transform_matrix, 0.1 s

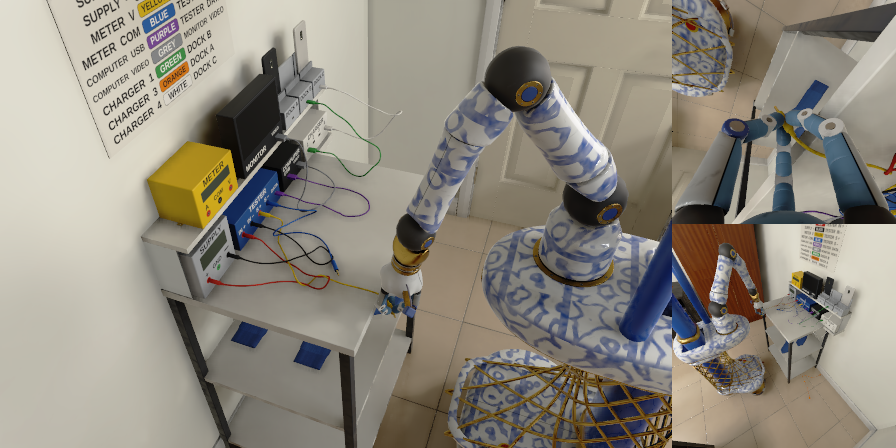R 397 173 803, 17 -3 -99, 98 -5 17, 5, tips 0 -9 145, 10 5 146, -10 5 147. Base. Camera 180 912 1749, 31 -67 -67, -92 -38 -4
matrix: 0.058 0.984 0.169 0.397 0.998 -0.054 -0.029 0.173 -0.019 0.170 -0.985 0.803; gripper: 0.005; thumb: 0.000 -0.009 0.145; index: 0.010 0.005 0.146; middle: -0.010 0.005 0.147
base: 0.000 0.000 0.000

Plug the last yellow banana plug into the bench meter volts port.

matrix: 0.254 0.964 0.082 0.387 0.965 -0.246 -0.095 0.161 -0.071 0.104 -0.992 0.831; gripper: 0.000; thumb: 0.000 -0.001 0.142; index: -0.006 -0.001 0.138; middle: 0.005 -0.001 0.138
